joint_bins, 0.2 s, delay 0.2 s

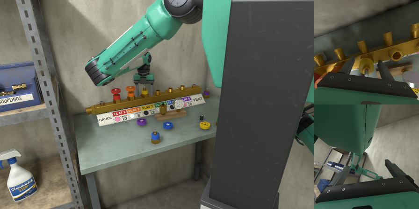R joints -39 1 -19 121 116 -88 50, 158 25 331, -13 79 60, 90 -16 41, 110. L joints -17 52 13 94 54 -85 -161, 383 619 102, 0 0 -100, 41 -91 0, 70. Torso joints 881. Base. Camera -581 -16 609, 77 45 -45, 49 -87 -2

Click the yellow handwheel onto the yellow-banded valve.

128 128 128 128 128 128 128 255 125 133 134 136 133 122 132 161 128 128 128 128
